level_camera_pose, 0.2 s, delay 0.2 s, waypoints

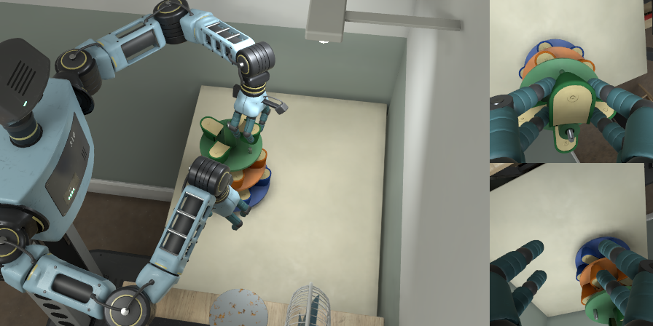R -93 1278 692, 9 99 14, -86 0 51, 55, tips 19 -36 131, 19 36 131, -19 36 131, -19 -36 131. L -36 1243 903, -9 98 -16, -49 -19 -85, 29, tips 18 23 129, 19 -22 130, -19 -27 131, -19 25 131. Base. Camera 1537, -3 84 54, 100 4 0
R477820423509599514414500551055t500500500i500500500m500500500r500500500 L491811476491598484451481415029t500500500i500500500m500500500r500500500 B500500500

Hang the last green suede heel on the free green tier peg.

R477820423509599514414500551056i500501500 L491819475491598484451481415014t501476490i500538479m500544475r500460478
